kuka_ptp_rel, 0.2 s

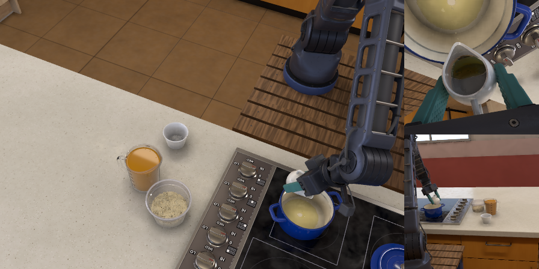R joints -108 24 -2 105 -24 71 147, 53 535 1048, 46 -17 -87, 47 88 8, 58. Camera 79 1118 1893, 23 -57 -79, -91 -42 3

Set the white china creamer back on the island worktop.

PTP_REL {A1 2.20, A2 -1.82, A3 0.90, A4 1.86, A5 3.37, A6 -5.05, A7 -2.38}
GRIP(47.7)
